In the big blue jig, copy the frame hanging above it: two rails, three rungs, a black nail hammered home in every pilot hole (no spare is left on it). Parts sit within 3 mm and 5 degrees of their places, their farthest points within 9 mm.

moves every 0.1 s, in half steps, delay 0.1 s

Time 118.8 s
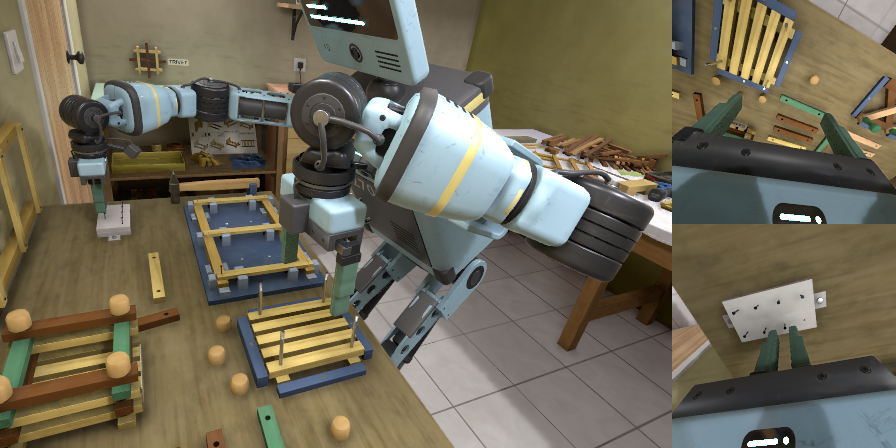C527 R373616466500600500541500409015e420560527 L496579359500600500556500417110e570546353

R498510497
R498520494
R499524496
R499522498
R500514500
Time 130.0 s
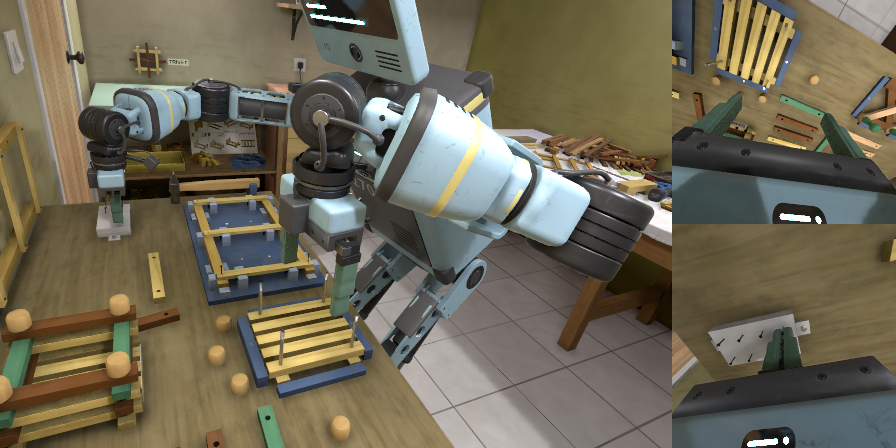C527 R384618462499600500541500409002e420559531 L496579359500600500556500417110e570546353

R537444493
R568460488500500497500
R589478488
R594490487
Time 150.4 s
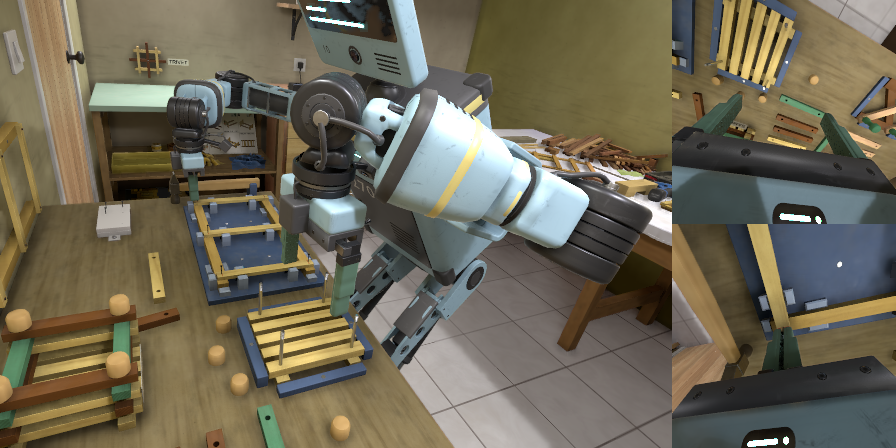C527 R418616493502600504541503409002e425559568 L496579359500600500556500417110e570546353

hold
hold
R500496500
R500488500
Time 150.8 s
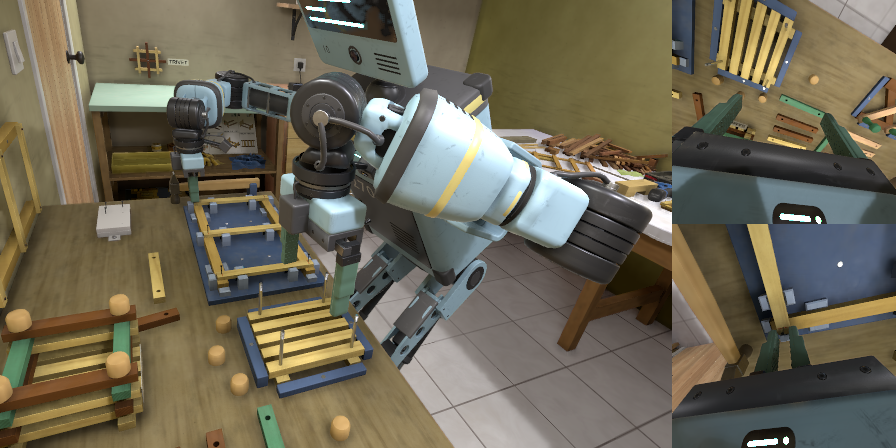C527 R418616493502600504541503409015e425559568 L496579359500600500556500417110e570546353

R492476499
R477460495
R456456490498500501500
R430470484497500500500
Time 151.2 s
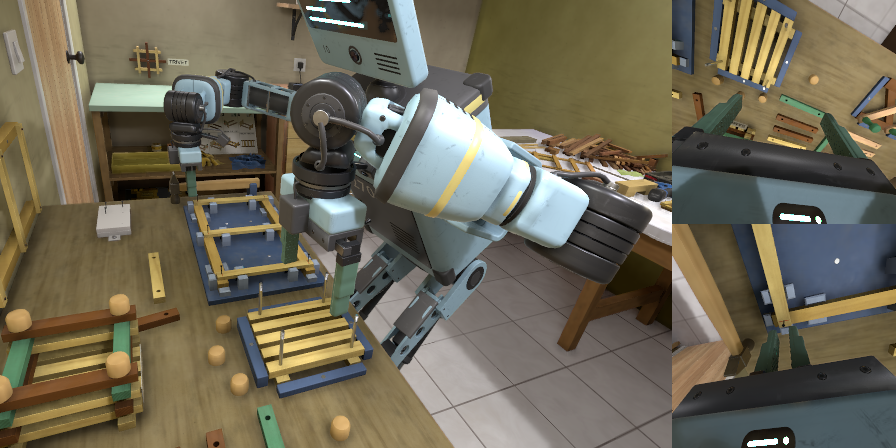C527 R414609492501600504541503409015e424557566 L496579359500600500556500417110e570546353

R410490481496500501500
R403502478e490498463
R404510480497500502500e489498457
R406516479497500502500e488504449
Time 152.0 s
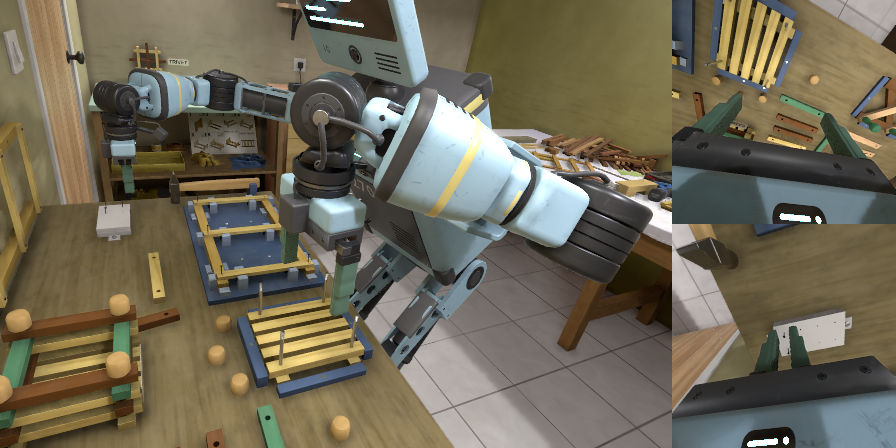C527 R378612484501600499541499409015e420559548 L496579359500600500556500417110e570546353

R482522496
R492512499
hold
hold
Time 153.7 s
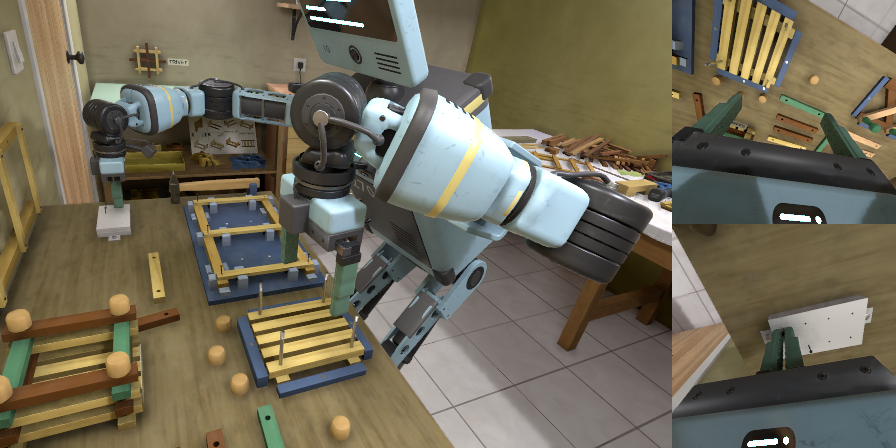C527 R374621483500600499541499409003e419563546 L496579359500600500556500417110e570546353

hold
R500498500
R500486500
R502470499
R508452497
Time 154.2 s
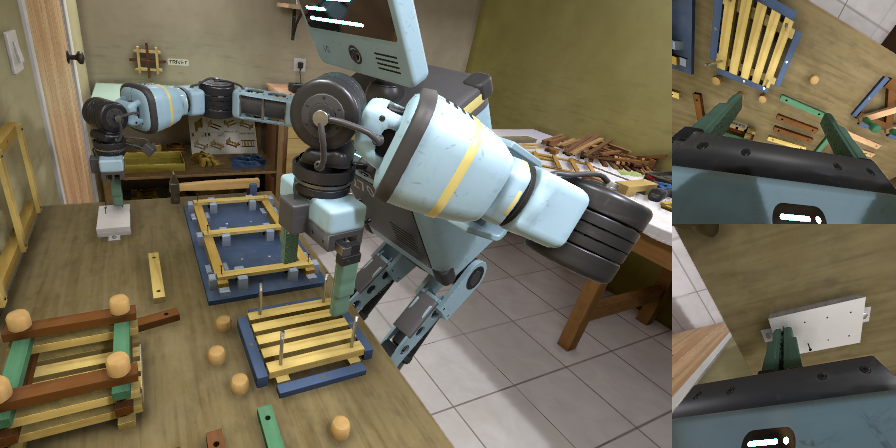C527 R374618483500600499541499409003e419561546 L496579359500600500556500417110e570546353

R520442493500498500500
R551452486500496500500
R578470479502494499500
R593486475502492499500e503486518
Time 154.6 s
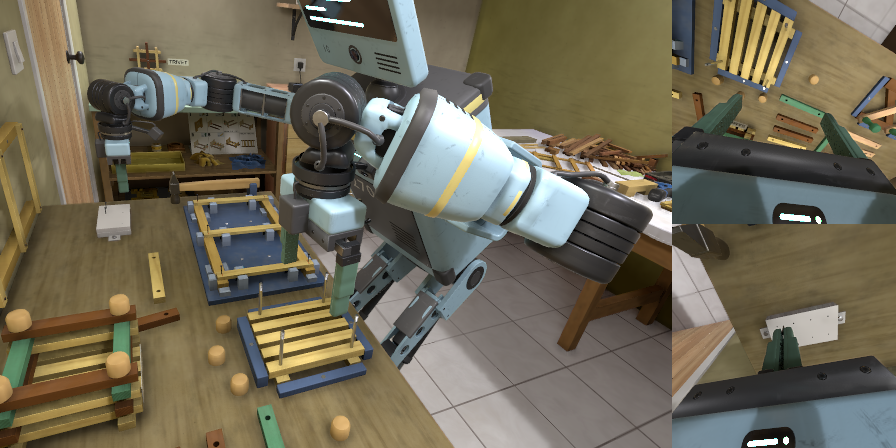C527 R385608480500600499543499410003e420557549 L496579359500600500556500417110e570546353

R595494471500492497500
R596500473500492497500
R596500473500492497500
R596498473500494497500
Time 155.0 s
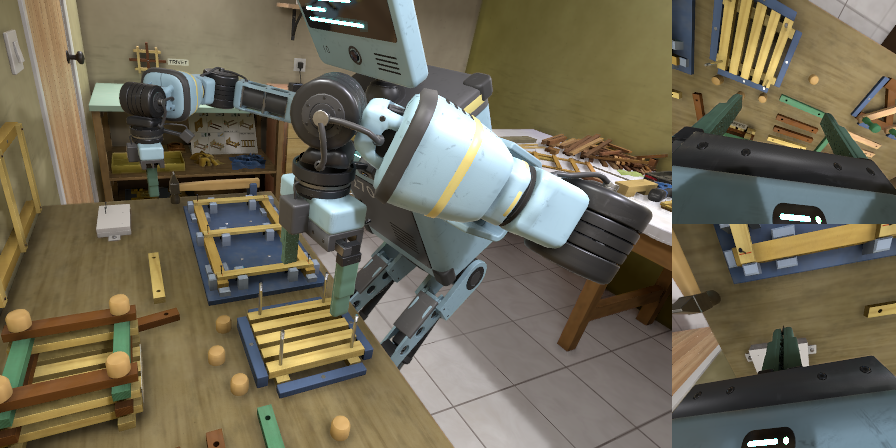C527 R405608474501600500548499413003e420556550 L496579359500600500556500417110e570546353

R597498470500494497500
R595500471500492497500e501488477
R593500472500492497500
R584498477502494499500
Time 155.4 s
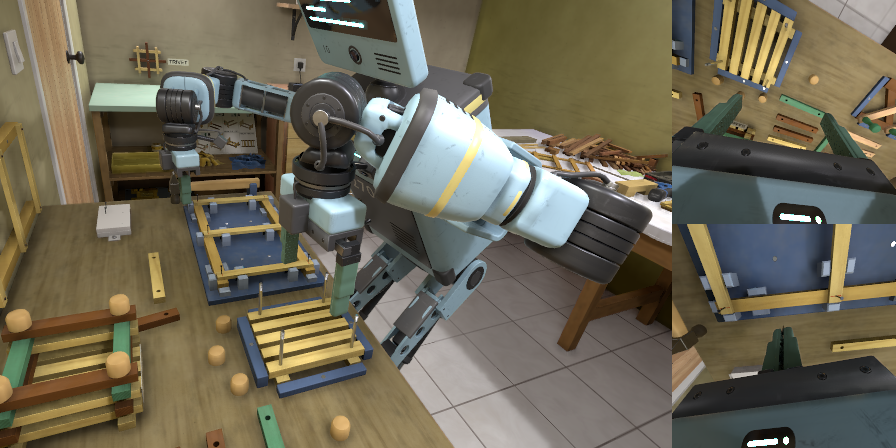C527 R426607468502600500553499415003e420554546 L496579359500600500556500417110e570546353

R570498482502494499500
R551500486
R535500490
R517500496
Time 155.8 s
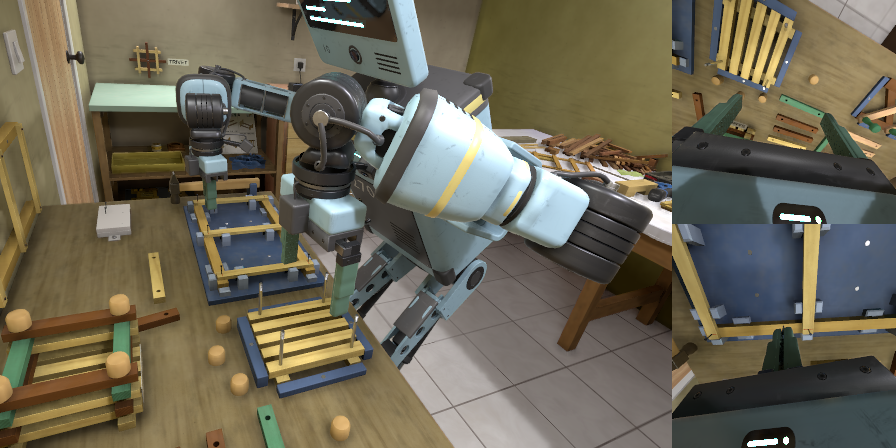C527 R438607465503600501555499417003e420553540 L496579359500600500556500417110e570546353

R504500499499498498500
hold
hold
B499500499
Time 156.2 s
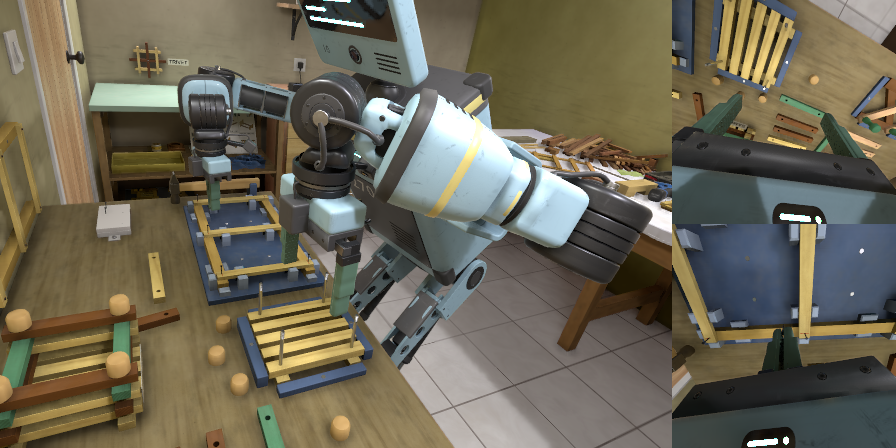C527 R438607465503600500556498417003e420554540 L496579359500600500556500417110e570546353

B492497494
B478493483
B463488472
B452485464
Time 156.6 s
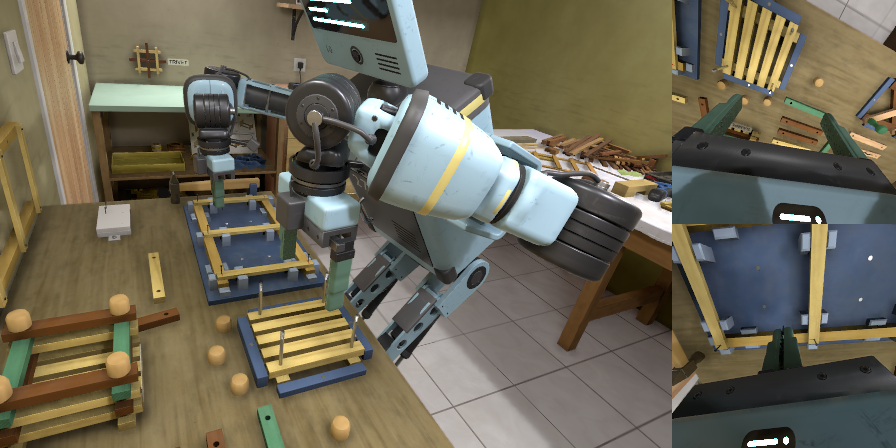C527 R442608477504600501552499415003e427554553 L495580368500600501553500415110e569546359

R503496505 B448484462
B450484463
B459487469
B472491478
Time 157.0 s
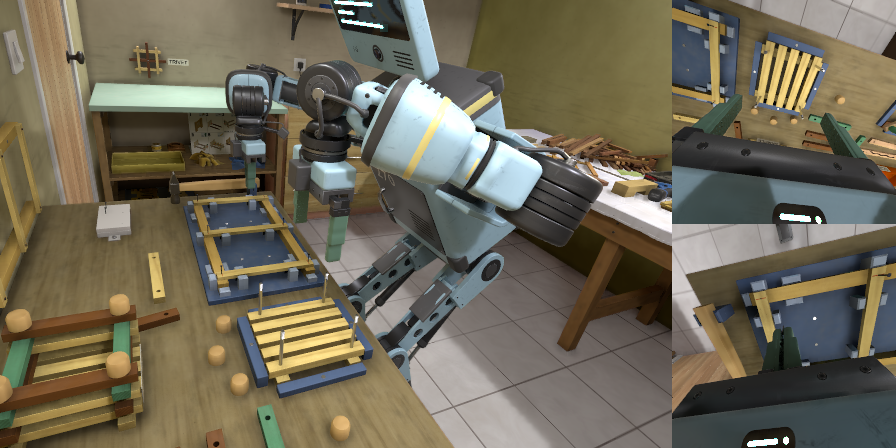C527 R455607507503600500543498410003e448554584 L497579394500600500543500410110e568546375

B488496490
hold
hold
R500512497 B499500499
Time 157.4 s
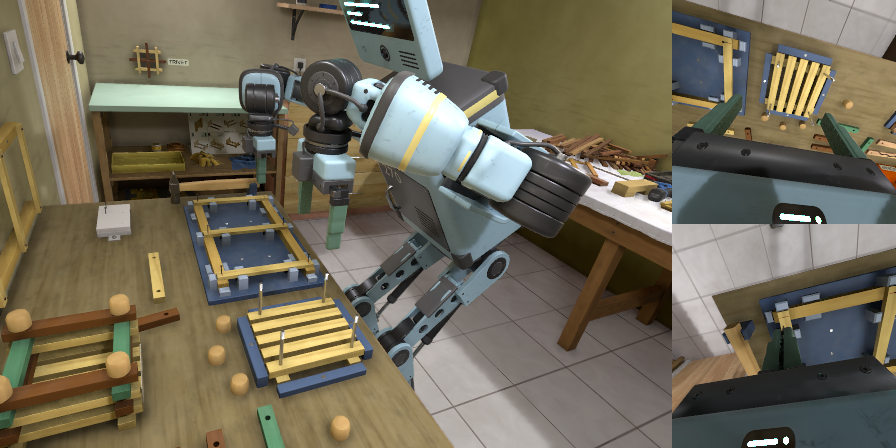C527 R457607510504600500541499409003e452554588 L496579396500600500542500409110e568546378

R506518501
R508522501
R503520498
R500514497502500499500
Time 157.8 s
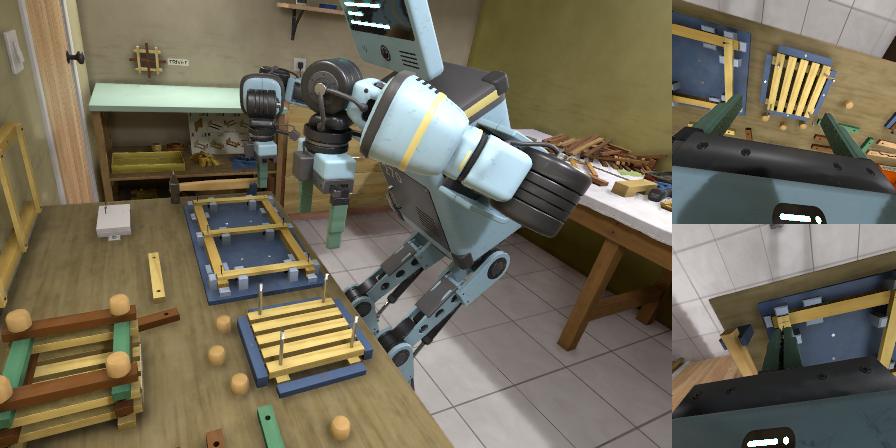C527 R458611511503600500541499409003e452556588 L496579397500600500541500409110e568546378

hold
hold
R500500500
hold
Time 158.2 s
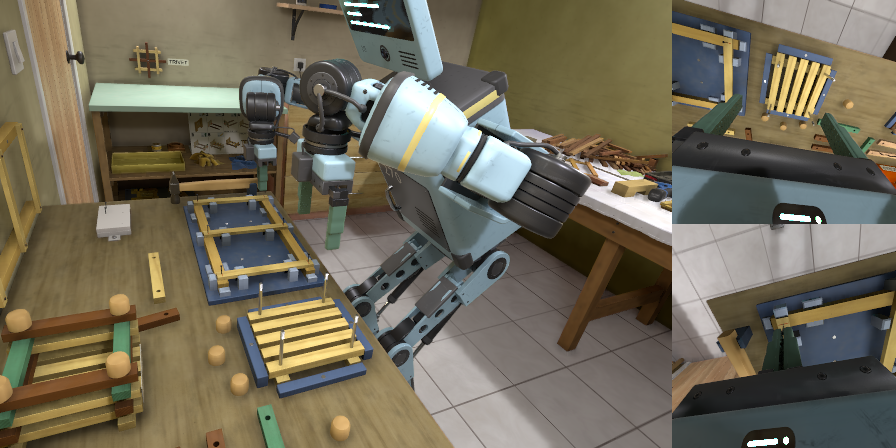C527 R459612511504600500541499409003e452556588 L496579397500600500541500409110e568546378

hold
hold
R500502500501500502500
R497506500504500502500
R497508500506500501500
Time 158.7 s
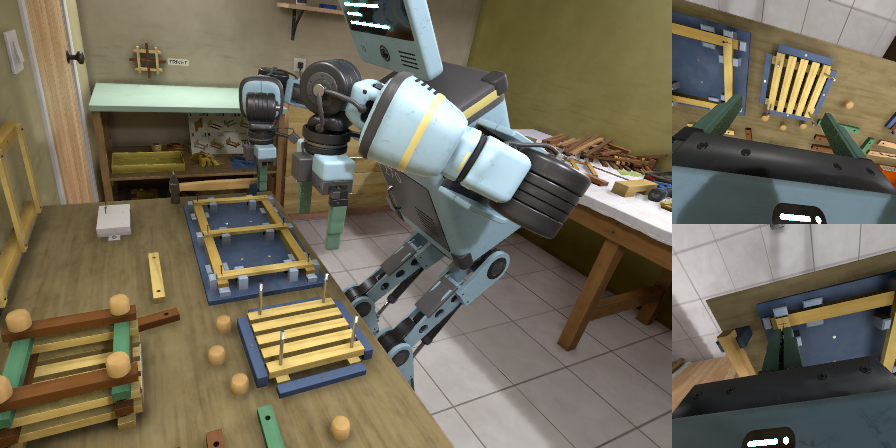C527 R458612511503600501541500409003e452556587 L496579397500600500541500409110e568546378

R499508498504500502500
R500510500
R500510500
R498512501
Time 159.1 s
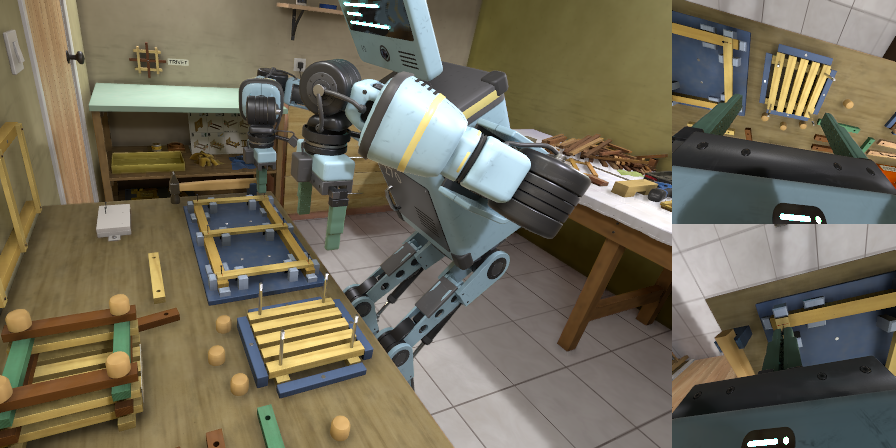C527 R458614511502600503541502409003e451557586 L496579397500600500541500409110e568546378

R500514500
R500518500
R500518500
R498516501
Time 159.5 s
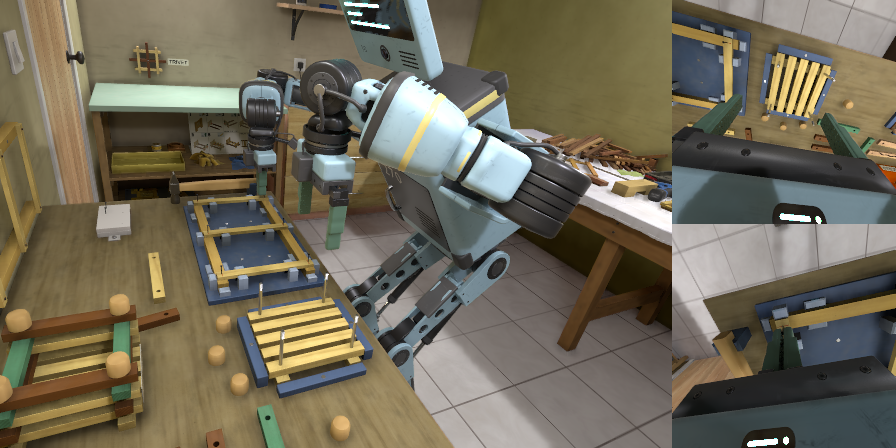C527 R458616511502600503541502409003e451557586 L497579397500600500541500409110e568546378

hold
hold
R500500500
hold
hold
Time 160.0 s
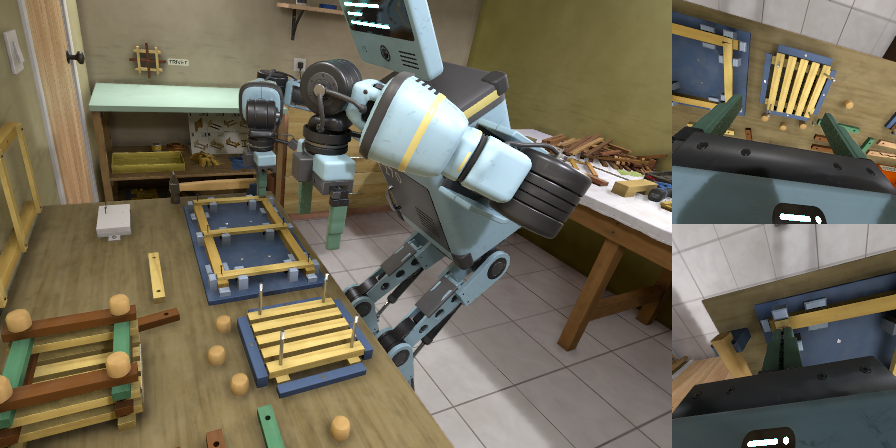C527 R458616511502600503541502409003e451558586 L496579397500600500541500409110e568546378

hold
R499502498500500500513
hold
R500500500
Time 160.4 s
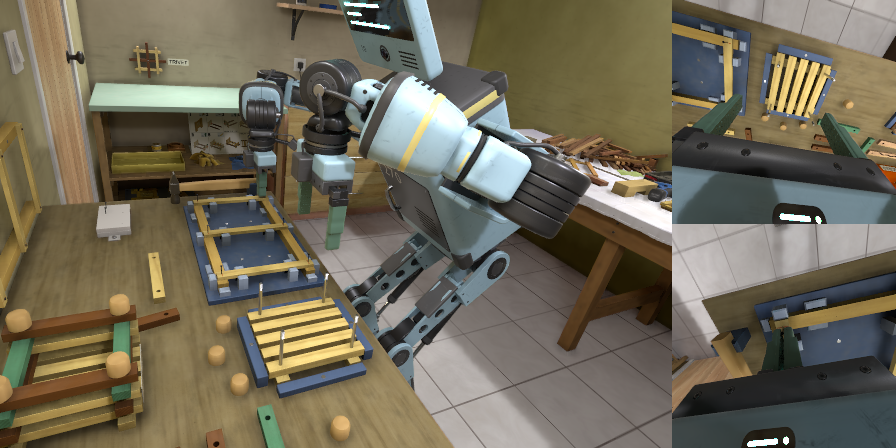C527 R458616510502600503541502409015e451558586 L496579397500600500541500409110e568546378

hold
R500496500
R498492501
R498484501
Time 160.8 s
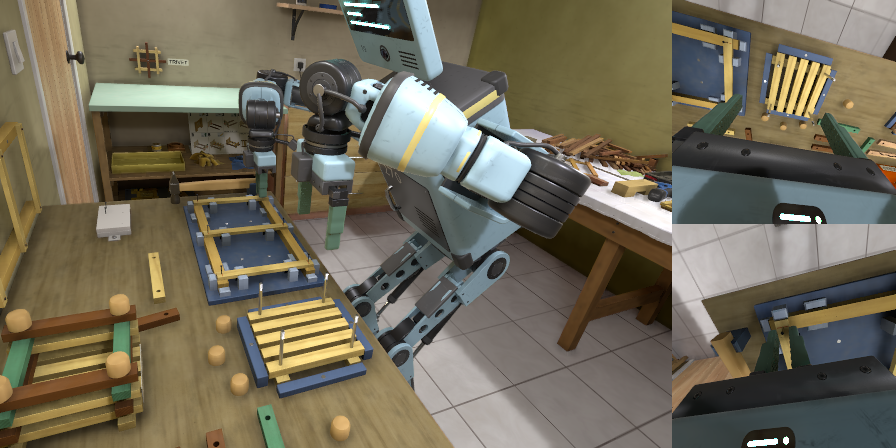C527 R458616511502600503541502409016e451557586 L496579397500600500541500409110e568546378

R500470500
R500460500
R500466500
R500478500
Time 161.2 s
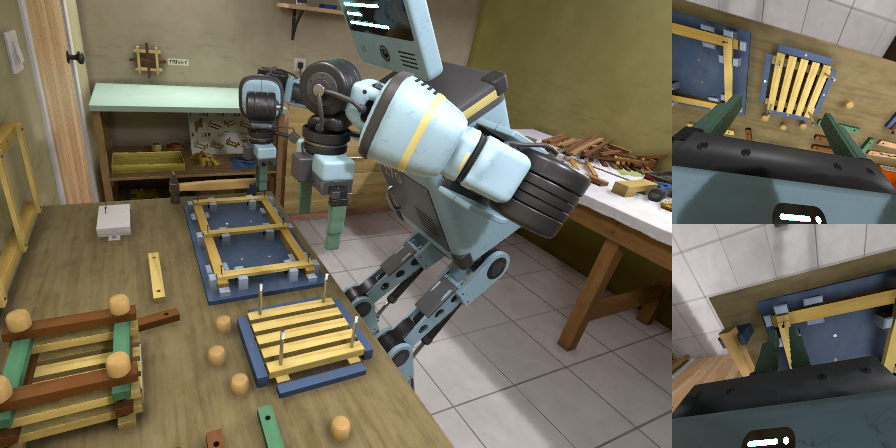C527 R458609511502600503541502409016e452554586 L496579397500600500541500409110e568546378

R500490500
hold
hold
hold
B496502500
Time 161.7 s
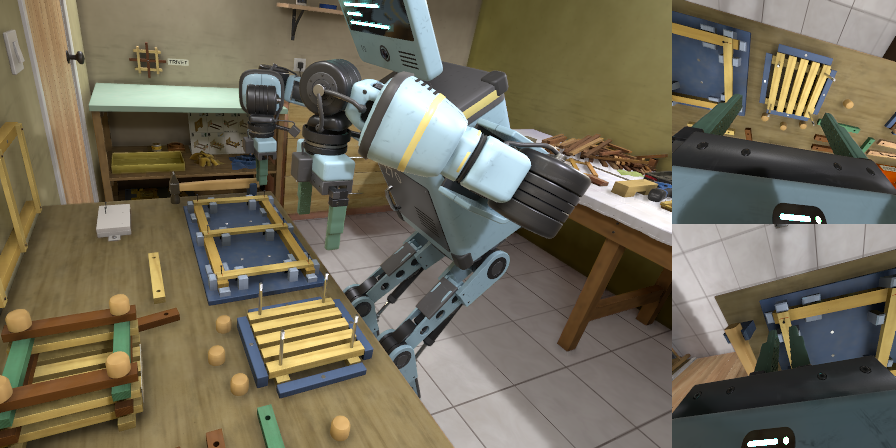C527 R458607511502600504541502409016e452554586 L496579397500600500541500409110e568546378

B488505500
B477509500
B467514500
B458518500
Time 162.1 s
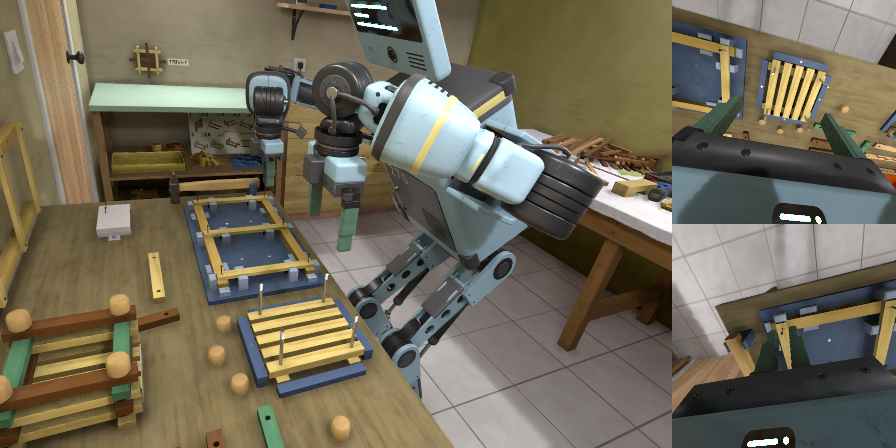C527 R467607511502600504541502409016e461554586 L505579397500600500541500409110e577546378

B451521500
B445523500
B441524500
B439525500
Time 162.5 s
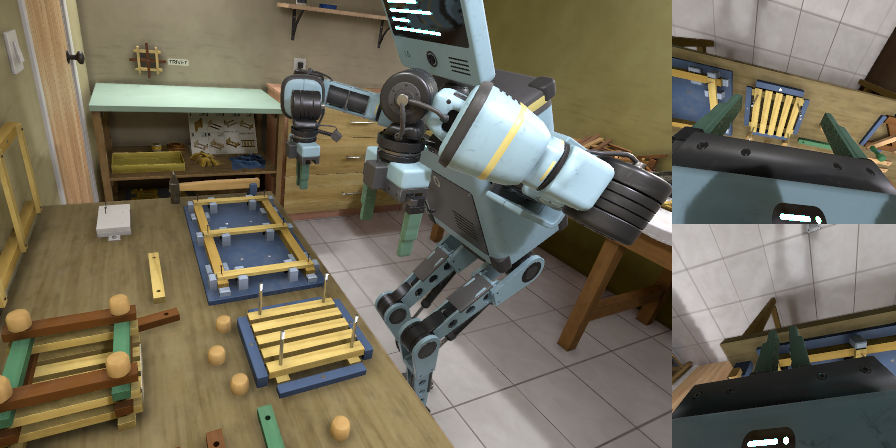C527 R492607511502600504541502409016e486554587 L531579398500600500541500409110e602546379

B438526501
B440526501
B443524500
B448521500
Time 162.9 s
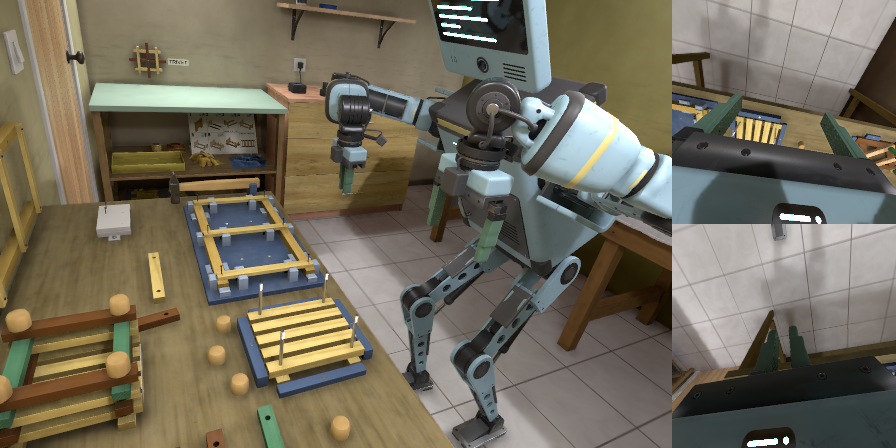C527 R521607512502600504541502409016e514554587 L560579398500600500541500409110e631546379

B454519500
B463516500
B472512500
B482508500
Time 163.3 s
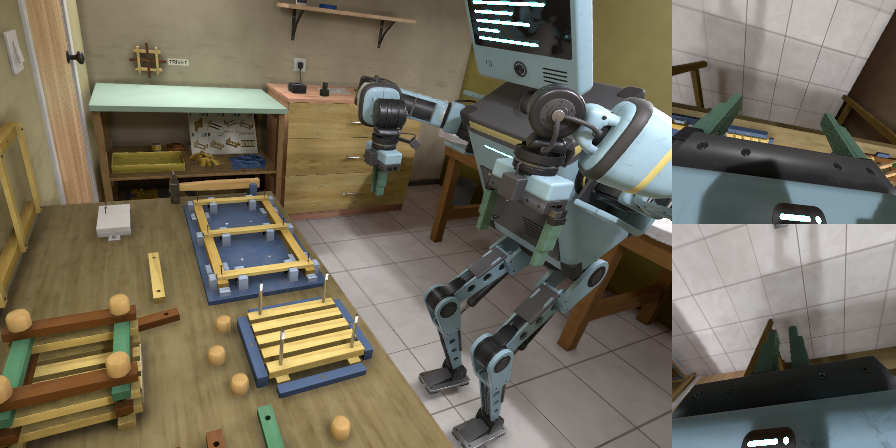C527 R540607512502600504541503409016e533554588 L578579399500600500541500409110e649546380

B492503500
hold
hold
hold
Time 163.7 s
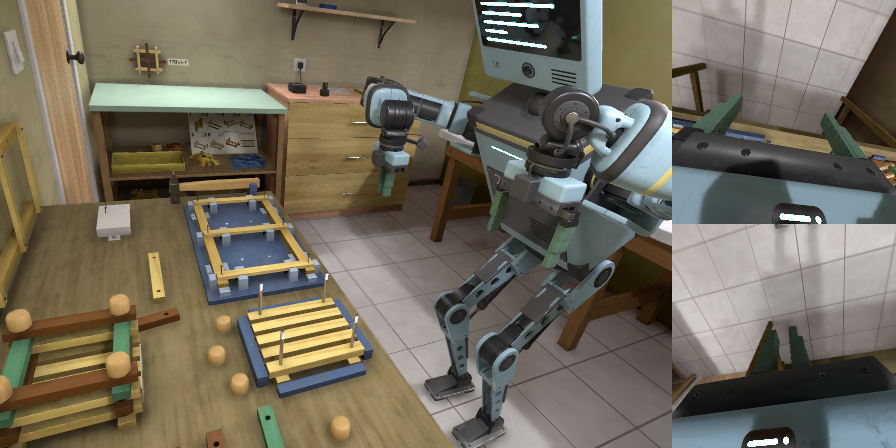C527 R541607513502600504541502409016e535554588 L579579399500600500541500409110e651546380

hold
hold
hold
hold
hold
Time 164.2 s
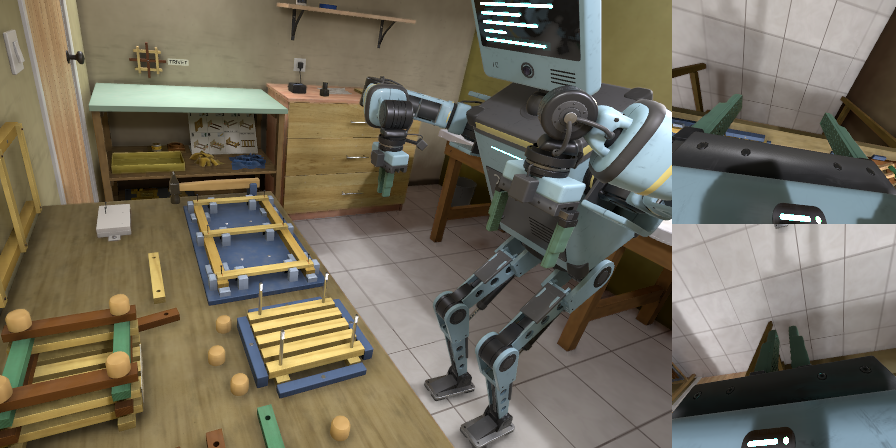C527 R541607512502600504541502409016e535554588 L580579399500600500541500409110e651546380

R502500499499502498500
R504504495496506498500
R504506492494512495500
R506508488490516493500e499502506
R509510481487522489500e500498510
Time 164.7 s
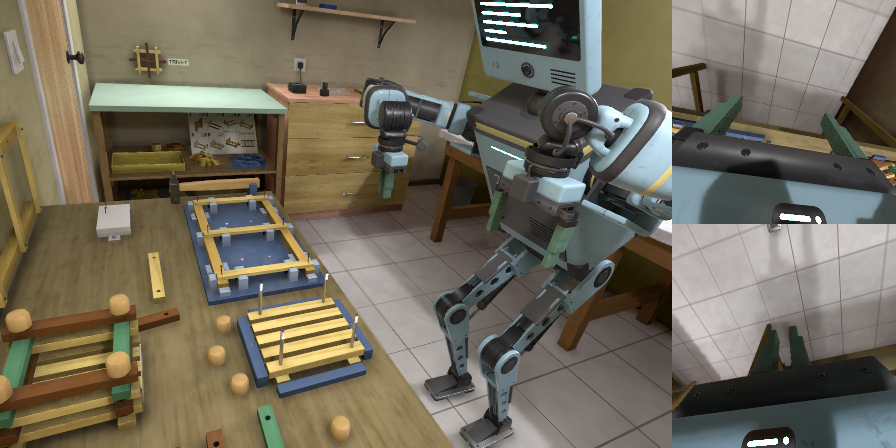C527 R542608511506600499533497406016e535555589 L580579399500600500541500409110e651546380

R511512477486526488500e501500512
R510510473484532484500e501504512
R511510470482538481500e502510516
R511508467479544478500e503506518
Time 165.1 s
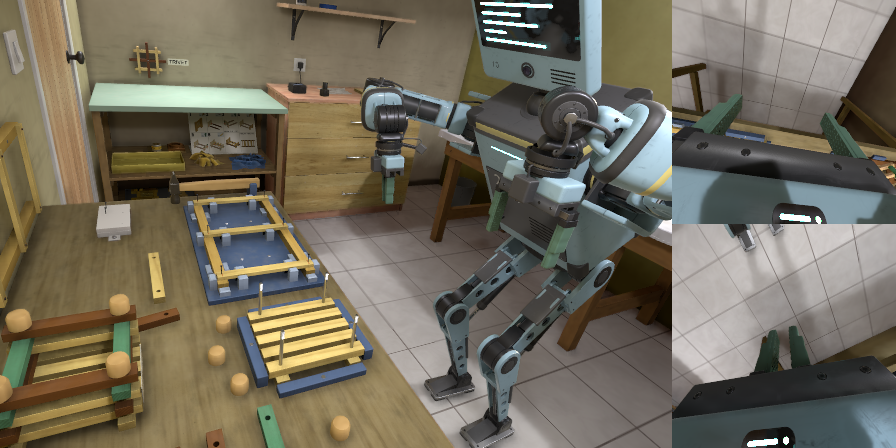C527 R545611505515598484509483402016e535556591 L580579399500600500541500409110e651546380

R509506464477548475500e504506519
R506504461476552470500e504510519
R500500458476556466500e505510524
R494496457476560463500e505512524
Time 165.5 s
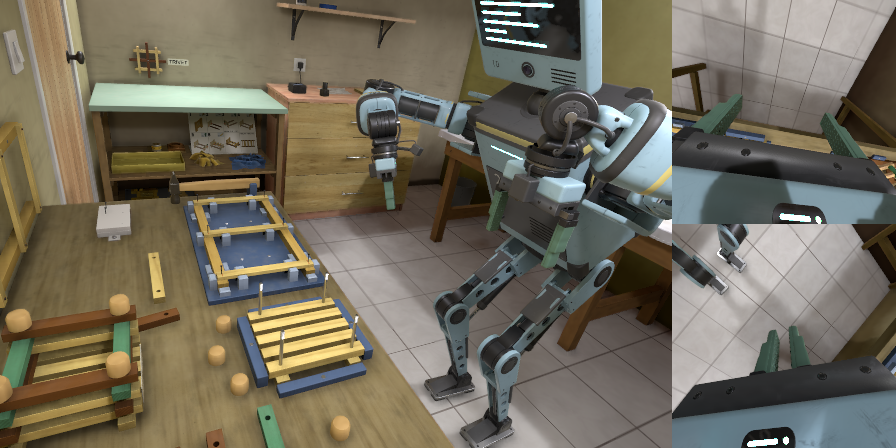C527 R546611497525588460467469411016e536557596 L580579399500600500541500409110e651546380

R487490458475564459500e506514525
R479486461475566454500e507512527
R469480463475568451500e508508529
R458480469474570447500e507512524
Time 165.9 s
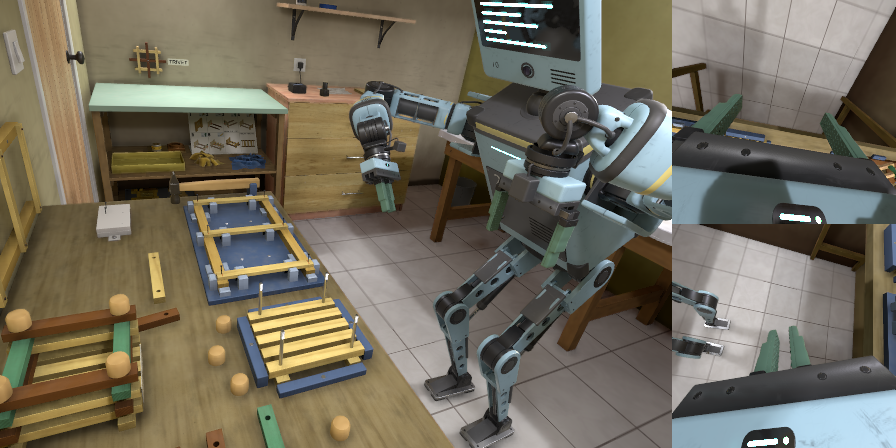C527 R541609488526570433420476444016e538559601 L580579399500600500541500409110e651546380

R446476472473572445500e509510526
R436476482472572444500e510510527
R425474492469570443500
R417480505468570442500
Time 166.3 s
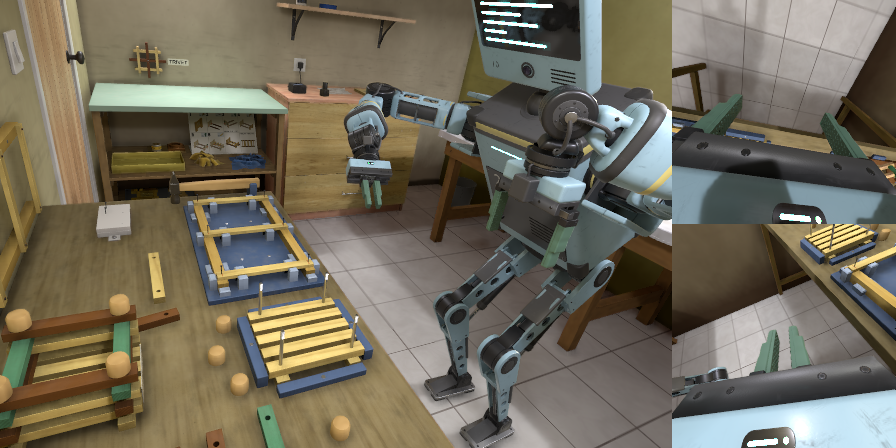C527 R528603484508545411401509495016e540562607 L580579399500600500541500409110e651546380

R408480516465568441500
R405480529462566444500
R404488542462566446500
R407492552461562449500e512502523
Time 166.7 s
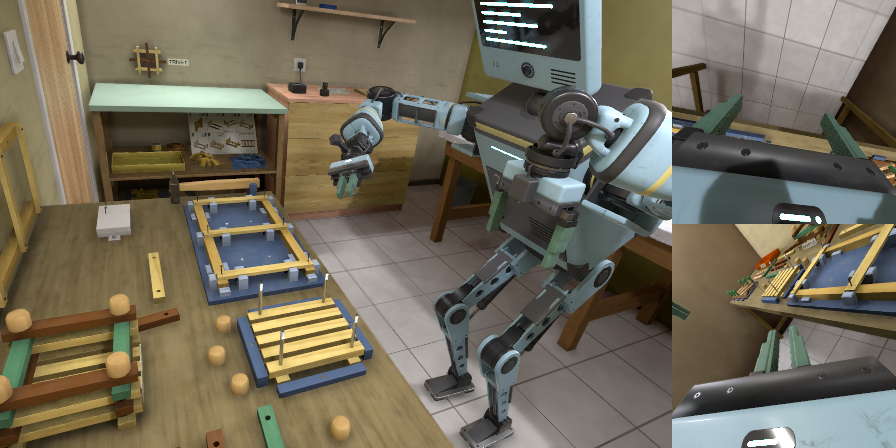C527 R508599490476523406422553533016e542565613 L580579399500600500541500409110e651546380

R407494562461560452500e512500523
R411496571460556458500e511506519
R418502578460554462500e512508521
R426506582460550468500e512508521
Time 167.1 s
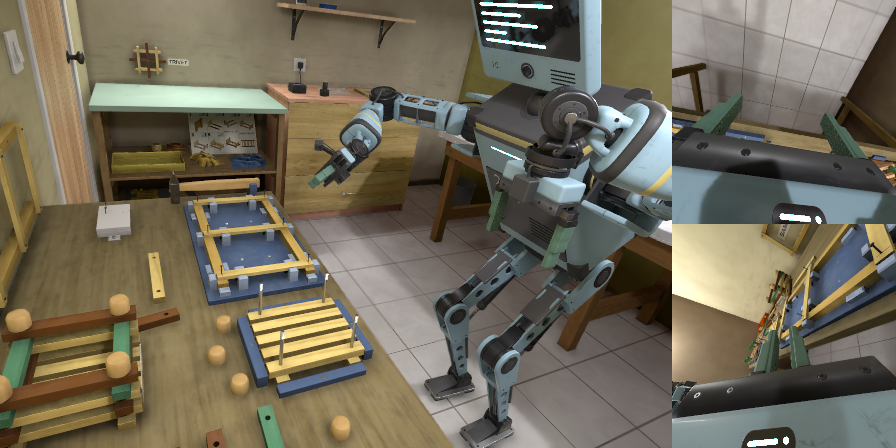C527 R489599505444510418461584537016e545566618 L580579399500600500541500409110e651546380

R436508583462546471500e511504519
R445508581464544477500e510504517
R454508580466540480500e508504511
R462510577471534484500e510504515
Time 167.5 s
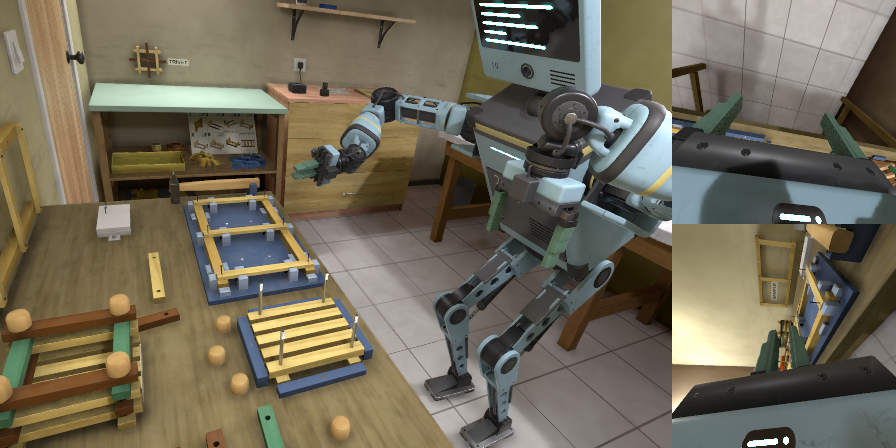C527 R477601522422503438488597519016e547567621 L580579399500600500541500409110e651546380

R468508569475530489500e508502511
R476510559479526491500e506504508
R482506547481522494500e503504505
R488506538485518493500e503502505
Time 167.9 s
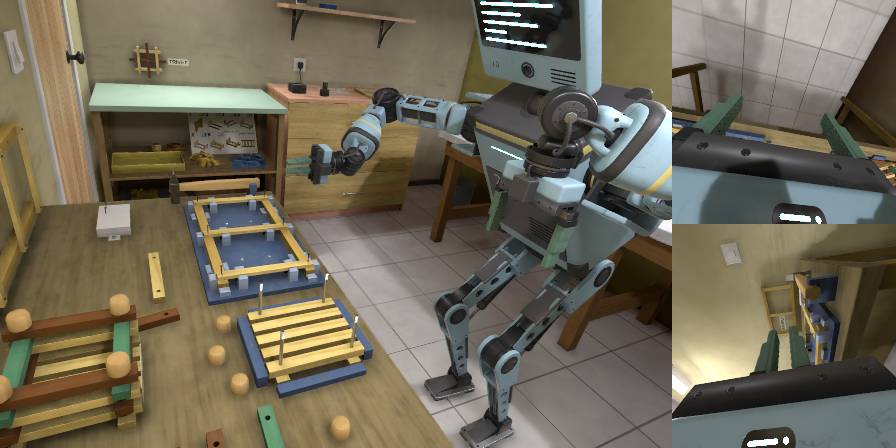C527 R471602536411499454497600504016e549568623 L580579399500600500541500409110e651546380

R493504527490512497500e502500503
R496500515494506499500
R496500505
hold
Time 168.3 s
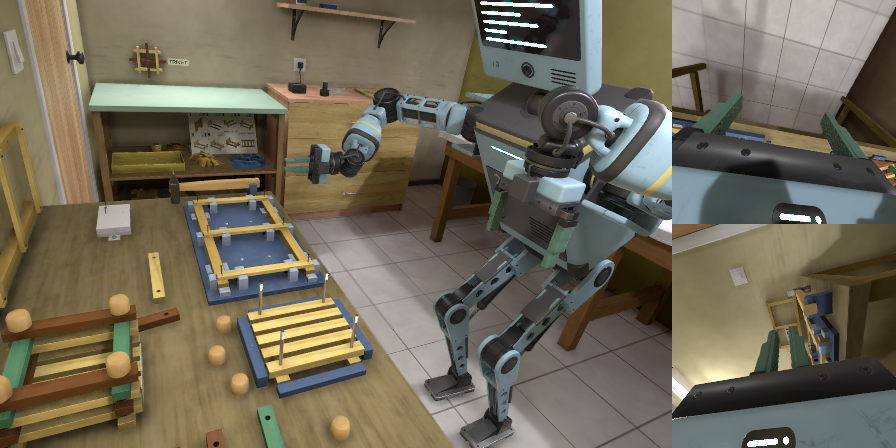C527 R470603540409499460499600499016e549568624 L580579399500600500541500409110e651546380

hold
hold
R502500499500500500525
hold
hold
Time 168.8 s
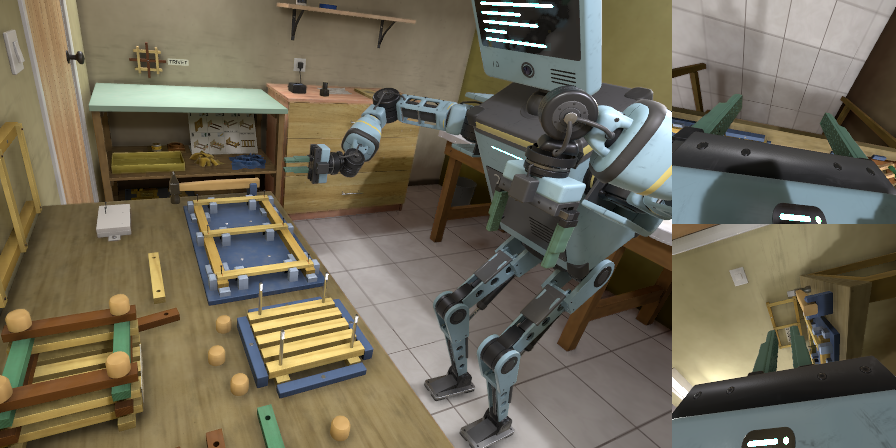C527 R470603540409499460499600499033e549568624 L580579399500600500541500409110e651546380

hold
hold
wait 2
R489510495
R479522491
